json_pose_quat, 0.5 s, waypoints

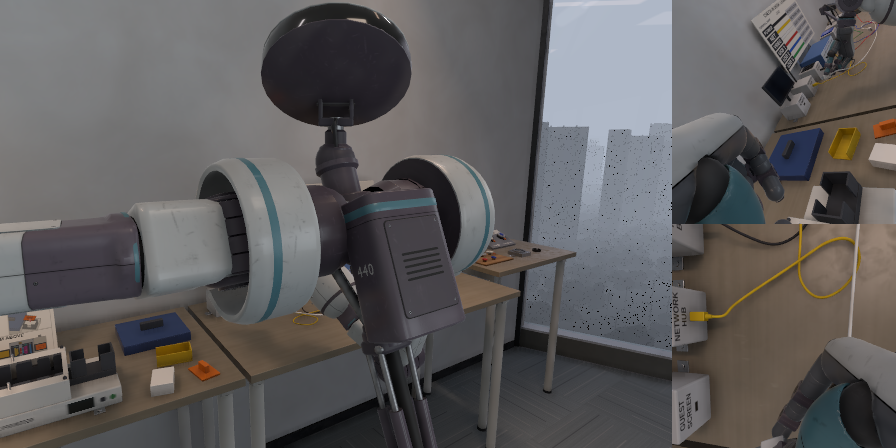R 769 -115 928, 60 71 -36, -5 -42 -91, 0, tips 21 46 153, 26 70 156, 9 55 79. L 595 492 1086, 14 -10 -98, -60 78 -17, 9, tips 24 -38 133, 26 -80 135, 9 -54 93. Base. Camera -512 435 1425, 81 -56 -18, -57 -82 0
{"right": {"position": [0.769, -0.115, 0.928], "rotation": [0.505, -0.801, 0.192, -0.256], "gripper": 0.000, "thumb": [0.021, 0.046, 0.153], "index": [0.026, 0.070, 0.156], "middle": [0.009, 0.055, 0.079]}, "left": {"position": [0.595, 0.492, 1.086], "rotation": [0.052, -0.324, 0.942, -0.072], "gripper": 0.009, "thumb": [0.024, -0.038, 0.133], "index": [0.026, -0.080, 0.135], "middle": [0.009, -0.054, 0.093]}, "base": [0.000, 0.000, 0.000]}

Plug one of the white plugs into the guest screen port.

{"right": {"position": [0.843, -0.110, 0.899], "rotation": [0.585, -0.649, 0.442, -0.203], "thumb": [0.024, 0.073, 0.142], "index": [0.029, 0.041, 0.144]}, "left": {"thumb": [0.024, -0.037, 0.133]}}
